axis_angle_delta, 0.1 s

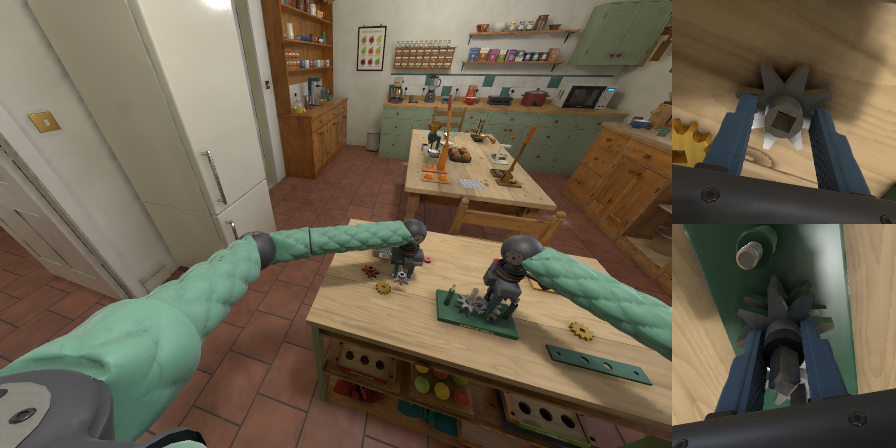R 713 -298 882, 0 0 -100, -100 -2 0, 25. L 797 -31 824, 0 0 -100, 20 -98 0, 40. Base. Camera 149 23 1498, 77 25 -58, 31 -95 -1

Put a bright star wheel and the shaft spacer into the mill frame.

right position: 0.0 0.0 0.0; gripper: 5.7
left position: 0.1 0.0 0.0; gripper: 0.0
base: 0.0 0.0 0.0
